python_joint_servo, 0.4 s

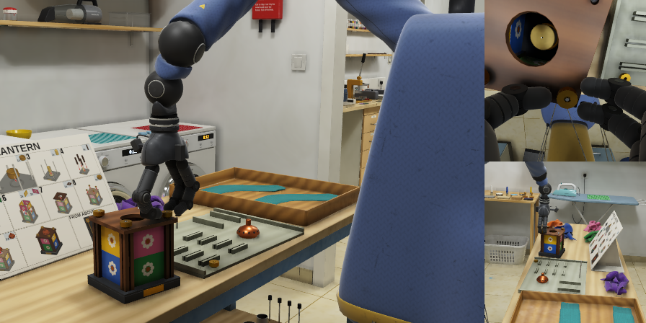R joints 131 5 -125 117 -46 24 -72, 596 96 157, -1 0 -100, 2 -100 0, 29, tips 0 -26 159, 15 25 160, -15 25 160. Torso joints 626. Camera -242 975 506, 58 -79 -19, -80 -59 2
arm.servo_j([2.285, 0.091, -2.174, 2.045, -0.800, 0.423, -1.264])
arm.gripper.move(0.029)
arm.move_thumb(0.000, -0.026, 0.159)
arm.move_index(0.015, 0.025, 0.160)
arm.move_middle(-0.015, 0.025, 0.160)
torso.move(0.626)

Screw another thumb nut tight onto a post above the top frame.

arm.servo_j([2.348, 0.051, -2.247, 2.054, -0.692, 0.446, -2.065])
arm.move_thumb(0.000, -0.027, 0.159)
torso.move(0.625)
